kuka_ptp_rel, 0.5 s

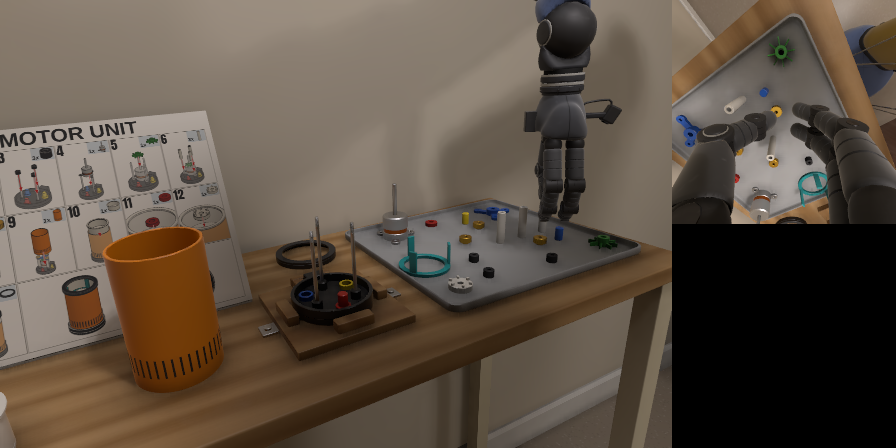R joints 96 74 -133 134 -61 -23 20, 406 -425 78, -1 0 -100, -55 84 1, 19, tips 0 -21 177, 15 20 178, -15 20 178. Torso joints 901. Base. Camera 163 308 307, 68 -66 -32, -71 -70 -7

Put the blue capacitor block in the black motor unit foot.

PTP_REL {A1 -8.56, A2 6.75, A3 10.02, A4 -2.28, A5 -2.31, A6 0.39, A7 -4.55}
GRIP(18.5)
SET_torso({t1 -2.2})
